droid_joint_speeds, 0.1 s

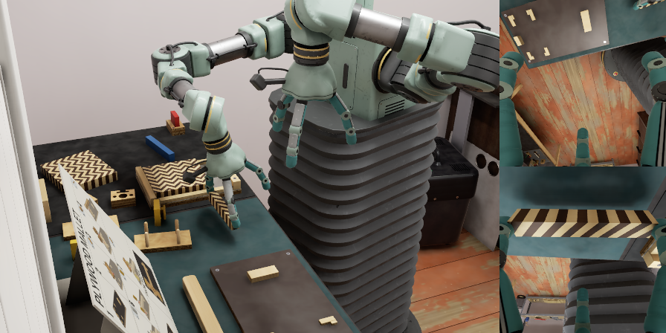R joints 85 9 -91 89 -111 106 -2, 415 41 62, -30 7 -95, -64 -75 15, 142, tips 0 -88 143, 74 46 143, -61 35 150. L joints 128 50 -102 98 -111 130 -88, 452 298 322, 0 0 -100, 0 -100 0, 142, tips 0 82 147, 71 -41 147, -71 -41 147. Torso joints 350. Base. Camera 1146 1043 812, -53 -70 -47, -80 60 0

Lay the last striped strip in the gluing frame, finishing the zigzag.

[-0.02, 0.67, 0.16, 0.83, 0.06, 0.01, 0.24, 0.07, 0.000, 0.000, 0.000, 0.000, 0.000, 0.000, 0.000, 0.000, 0.000, 0.00, 0.00, 0.00, 0.00, 0.00, 0.00, 0.00, 0.00, 0.000, 0.000, 0.000, 0.000, 0.000, 0.000, 0.000, 0.000, 0.000, 0.000, 0.000, 0.000, 0.00]
